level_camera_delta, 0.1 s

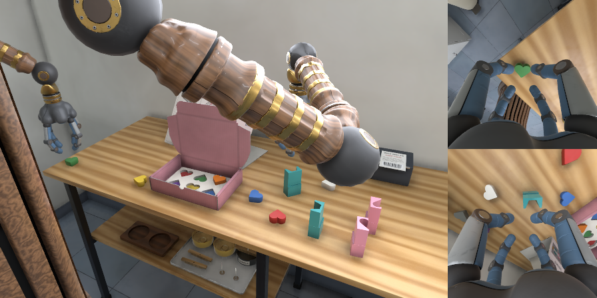R 210 479 904, 0 100 0, -87 0 48, 55, tips 0 -38 179, 37 0 179, 0 37 179, -37 0 179. L -640 541 1104, 0 100 -1, 34 1 94, 56, tips 0 38 179, 38 0 179, 0 -37 179, -38 0 179. Base. Camera 1425, -2 47 88, 100 4 0

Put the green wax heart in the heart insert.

R500500500500500500501t500500499i500500500m500500500r500500500 L502500499500500500501t500500500i500500500m500500500r500500500 B500500500
